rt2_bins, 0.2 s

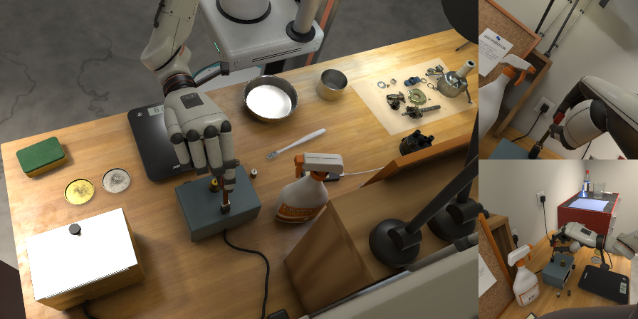R 366 600 190, -2 76 -65, -1 65 76, 0, tips 21 50 175, 23 79 176, 9 62 93, -14 58 83, -31 59 75. Camera 524 878 854, -27 -41 -87, -92 38 10

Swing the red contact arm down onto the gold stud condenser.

0 128 119 126 128 128 127 247 128 125 128 128 131 128 128 128 128 128 128 128 128 128 128
